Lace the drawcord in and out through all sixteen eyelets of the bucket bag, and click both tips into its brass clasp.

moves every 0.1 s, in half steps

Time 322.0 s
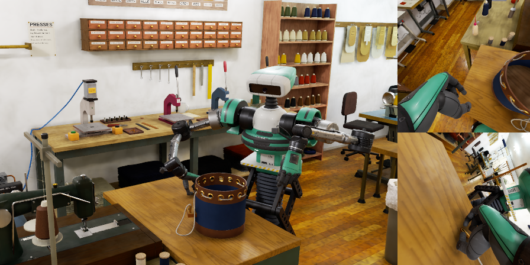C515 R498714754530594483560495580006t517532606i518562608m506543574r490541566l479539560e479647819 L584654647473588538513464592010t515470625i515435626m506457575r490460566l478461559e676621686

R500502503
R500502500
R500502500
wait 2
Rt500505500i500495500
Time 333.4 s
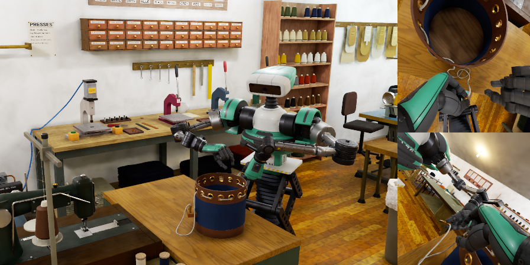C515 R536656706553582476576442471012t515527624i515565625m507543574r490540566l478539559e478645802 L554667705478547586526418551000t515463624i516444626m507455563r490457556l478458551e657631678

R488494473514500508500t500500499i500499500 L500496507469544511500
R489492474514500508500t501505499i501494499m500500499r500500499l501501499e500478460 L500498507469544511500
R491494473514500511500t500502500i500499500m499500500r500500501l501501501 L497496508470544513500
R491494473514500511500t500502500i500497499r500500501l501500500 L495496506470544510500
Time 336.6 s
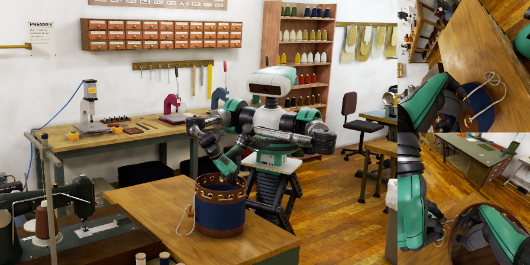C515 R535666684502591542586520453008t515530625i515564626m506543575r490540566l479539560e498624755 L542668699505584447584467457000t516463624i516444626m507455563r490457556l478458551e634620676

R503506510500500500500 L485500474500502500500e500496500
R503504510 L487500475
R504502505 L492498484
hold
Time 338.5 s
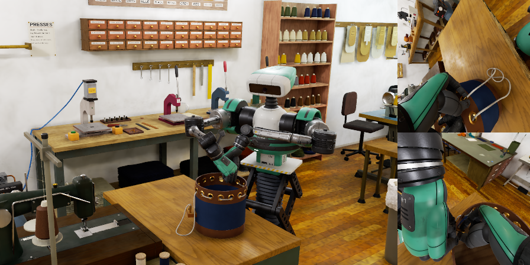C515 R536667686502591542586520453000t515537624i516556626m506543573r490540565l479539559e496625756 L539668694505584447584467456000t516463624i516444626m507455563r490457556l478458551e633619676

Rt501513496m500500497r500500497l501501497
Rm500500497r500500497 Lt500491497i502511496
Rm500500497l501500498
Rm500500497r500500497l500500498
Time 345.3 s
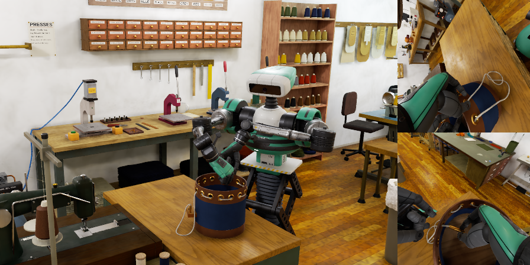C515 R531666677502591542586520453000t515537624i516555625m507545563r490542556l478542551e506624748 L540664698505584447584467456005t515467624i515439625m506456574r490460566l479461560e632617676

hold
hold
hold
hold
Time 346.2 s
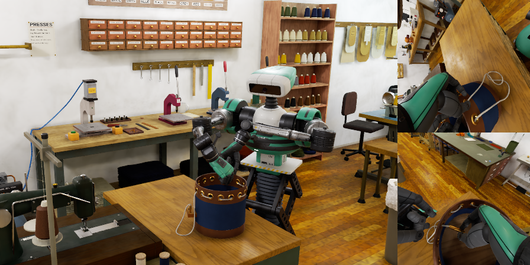C515 R531666677502591542586520453000t515537624i516555625m507545563r490542556l478542551e506624748 L540664698505584447584467456005t515467624i515439625m506456574r490460566l479461560e632617676

R487486475502504501500 L500498500502496501500
R486484485509520502500 L499492494508486503500t500502500
R489486502516536499500 L500486490514476505500
R487488510520544500500 L496480489516470505500
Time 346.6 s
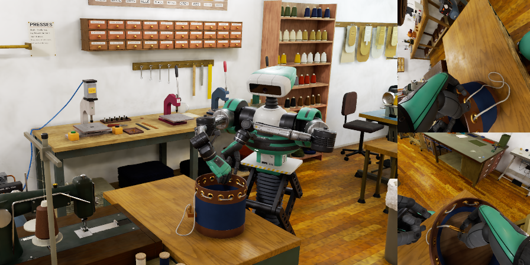C515 R529663674506589545581523446000t515537624i516555625m507545563r490542556l478542551e510622746 L540663697507586450587470460008t515469624i516438625m506456574r490460566l479461560e633617676

R485488514523550500500e461494525 L493476490516466505500
R486486515523552500500 L494476488518466506500
R488486513521552499500 L495476486518466506500
R488486513521550499500 L495476486518466506500
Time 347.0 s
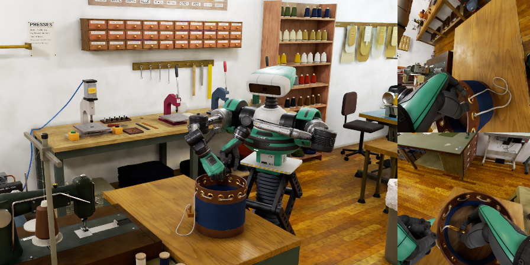C515 R527660677524581554557533425000t515537624i516556625m507545563r490542556l478542551e501621752 L539659695514592464595478479008t515469624i516437625m506456574r490460566l479461560e633617676

R488486516521550499500 L494476485518466506500e506492499
R488486516521552499500 L495478484520468507500e504492501
R488486516521552499500 L493478482520468507500
R488486516522552497500 L493478482518466506500
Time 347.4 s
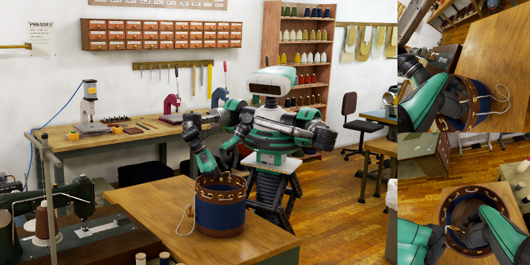C515 R525657680548571551523547414000t515537624i516556625m507545563r490542556l478542551e493620760 L538653692516597484599485504008t515469624i516437625m506456574r490460566l479461560e634616676

R488490519522552497500e466484542 L493480482519466505500
R490490520521552499500 L492482484521466506500
R491488521521552499500 L490482483520468507500
R493490522521552499500 L489482482518468506500
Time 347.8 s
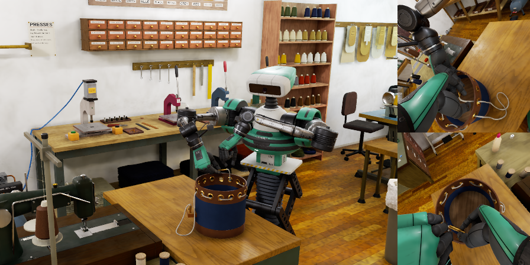C515 R524655684567563540491560420000t515537624i516556625m507545563r490542556l478542551e486617769 L536650689513599502596487526008t515469624i516437625m506456574r490460566l479461560e634616676

R495492524521552499500 L489484482518468506500
R497492523520552497500 L486488482518468506500
R501492526520552497500 L486490479518468506500
R503492525518550496500e482480547 L485492481519468505500
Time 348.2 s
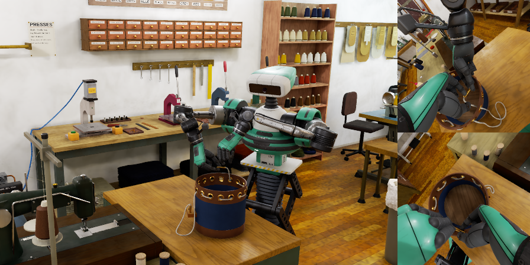C515 R523653688578558523467569436000t515537624i516556625m507545563r490542556l478542551e481615779 L533647686508598516589486544008t515469624i516437625m506456574r490460566l479461560e633617676

R503492522516546495500 L485494484516472505500
R502494517512532497500 L490504490512480504500e497498500
R502496511508518499500 L494514498506488502500
R501498506503508500500 L498522503
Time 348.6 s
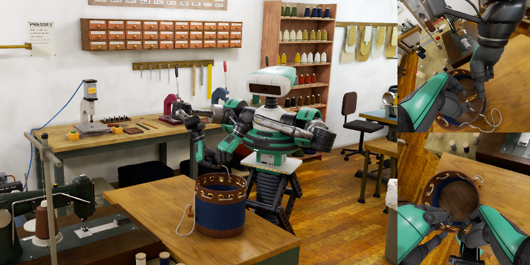C515 R524652692584554504453576456000t515537624i516556625m507545563r490542556l478542551e479612785 L530648684501596528580482558008t515469624i516437625m506456574r490460566l479461560e632617676

Rt502514496i502488496r500501500 L500528507
R498498499500500500500 L501518506500500500500
L500506503
hold
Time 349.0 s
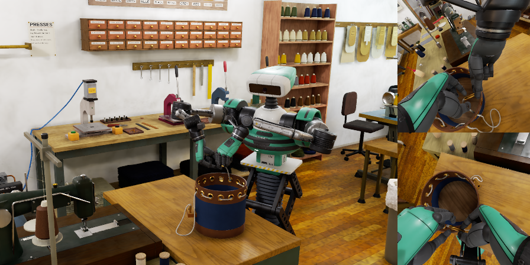C515 R524652692584554503452576456000t515538624i516556626m507545563r490543556l478542551e478612786 L530651685501596528579482558008t515469624i516437625m506456574r490460566l479461560e632619676

R502500501
Lt501496500i500501500
Lt500494500i500503501
hold
Lt500495500i500505500
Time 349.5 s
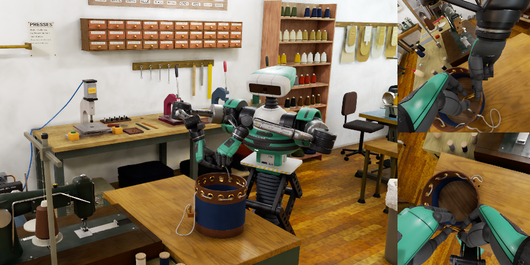C515 R524652692584554503452576456000t515538624i516557626m507545563r490543556l478542551e478612786 L530651685501596528579482558002t515464625i516440626m506456574r490460566l479461560e632619676

Lt500495500i501507500
L500498500t500495500i501507500
Lt500498499i500503499
Lt501493497i501507497m500500498r500500499l500499498
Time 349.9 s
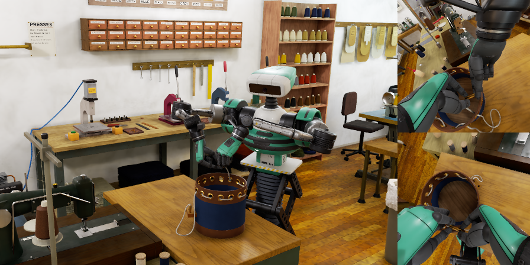C515 R524652692584554503452576456000t515538624i516557626m507545563r490543556l478542551e478612786 L530651685501596528579482558000t515464625i516443627m506456574r490460566l479461560e632619676

Lt502489495i502510495m500500497r500500497l501500497
Lt501489496m500500497
Lt501489496i502511496m500500497r500500497l501500497
Lm500500497r500500497
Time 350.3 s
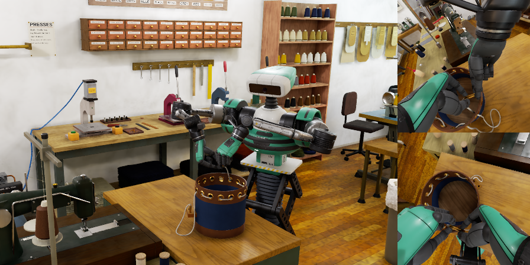C515 R524652692584554503452576456000t515538625i516557626m507545563r490543556l478542551e478612786 L530651685501596528579482558000t515462624i516443625m506456571r490460563l479461556e632619676

Lt501489497m500500497l500500497
Lm500500497r500500497l500500498
hold
Lm500500497r500499497l500499498
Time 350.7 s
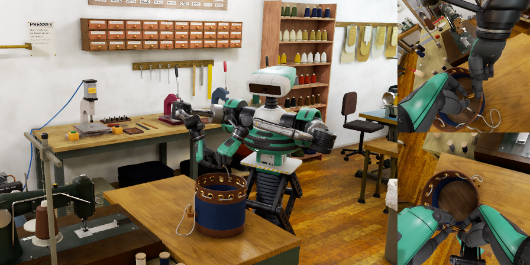C515 R524652692584554503452576456000t515538625i516557626m507545563r490543556l478542551e478612786 L530651685501596528579482558000t515462624i516443626m506456568r491460560l479461554e632619676

hold
hold
Rt501506498i501493498 Lm500500497r499499498l500499498
Rt499500500i500499500
Rt500499500i500501500
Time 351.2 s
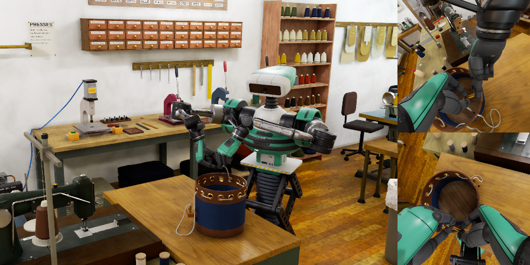C515 R524652692584554503452576456000t515537625i516557626m507545563r490543556l478542551e478612786 L530651685501596528579482558000t515462624i516443626m506456564r490459557l479459551e632619676

Rt500499500i500502500 Lm500499499r500498499l500499499
Rt501498500i500502500
Rt500497500i499503500
Rt500494499i499506499m500499504r500498503l501498502
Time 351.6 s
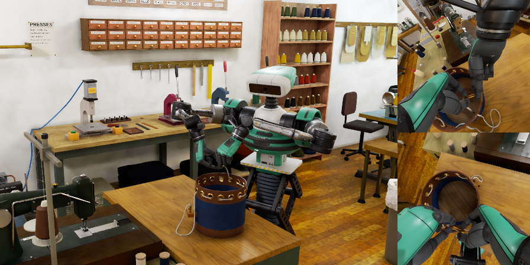C515 R524652692584554503452576456003t515535625i516559626m507545563r490543556l478542551e478612786 L530651685501596528579482558000t515462624i516443626m506455563r490457556l478458550e632619676

Ri500504499r500497504l500499503
Rt500497500m500499508r500498506l501498506
Ri500501500m500500505l500500504
Rm500501504l500499502
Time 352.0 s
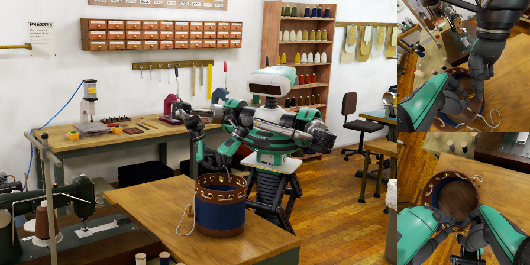C515 R524652692584554503452576456009t515530624i516564625m507544570r490540562l478540556e478612786 L530651685501596528579482558000t515462624i516443626m506455563r490457556l478458550e632619676

Rm500500502r500500502l500500502
R496496499m500500502r500500502
R484488498r500500502
R477484500500502500500m499500502r500500502l500500501 L500500500
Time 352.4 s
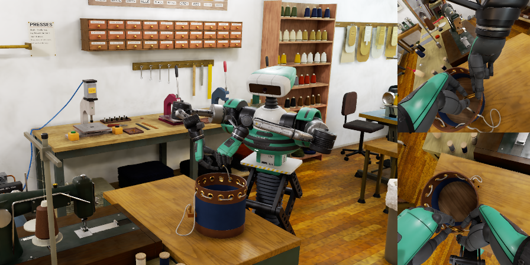C515 R523651691584554503452576456009t515530625i515564625m507544572r490540564l478540558e478612786 L530651685501596528579482558000t515462624i516443626m506455563r490457556l478458550e632619676

R475486503503502500500r500500502 L501504498503502500500
R484500511507510498500l501500501 L499514492506512499500
R500520523515520494500m500500501 L496526482508526499500
R510538533519528492500l501499501 L493536477508538499500
